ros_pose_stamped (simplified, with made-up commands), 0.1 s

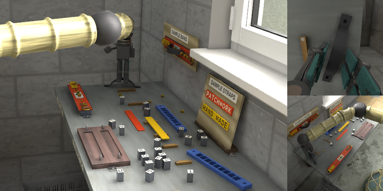R 828 229 45, -1 -1 -100, 44 90 -1, 36. Camera 88 -1552 612, 41 86 -32, 91 -42 4
pose: {position: {x: 0.8279, y: 0.2289, z: 0.0452}, orientation: {x: -0.223, y: -0.975, z: 0.004, w: 0.006}}
gripper: {position: 0.0358}

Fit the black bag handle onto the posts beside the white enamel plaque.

pose: {position: {x: 0.8281, y: 0.2288, z: 0.0459}, orientation: {x: -0.224, y: -0.975, z: 0.004, w: 0.006}}
gripper: {position: 0.0168}
